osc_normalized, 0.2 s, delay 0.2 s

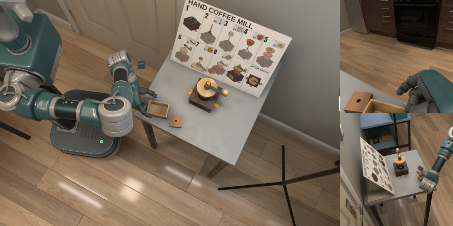R 463 -42 65, 65 -5 -76, -6 -100 2, 50, tips 15 2 125, 15 91 126, 6 44 74, -10 40 66, -21 39 60. Base. Camera 612 -424 1283, -6 28 -96, 99 15 -2

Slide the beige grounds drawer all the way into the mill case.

[0.000, 0.000, 0.000, 0.003, -0.005, -0.006, -0.05, 0.000, 0.000, 0.000, 0.000, 0.000, 0.000, 0.000, 0.000, 0.000, 0.000, 0.000, 0.000, 0.000, 0.000, 0.000, 0.000, 0.000, 0.000]
